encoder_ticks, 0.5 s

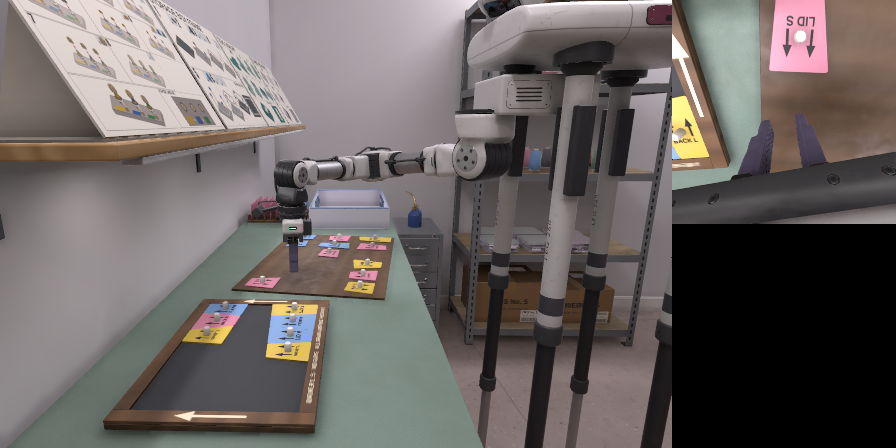R joints 55 83 -91 115 83 -92 52, 687 25 65, 0 1 -100, 13 -99 -1, 26. Torso joints 644. Base. Camera 553 1024 410, 3 -97 -23, -100 -3 -1
2669,2987,1017,3352,2992,1000,2643,26,644,0,0,2048

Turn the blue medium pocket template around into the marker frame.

2845,2972,1025,3272,2978,991,2940,25,644,0,0,2048
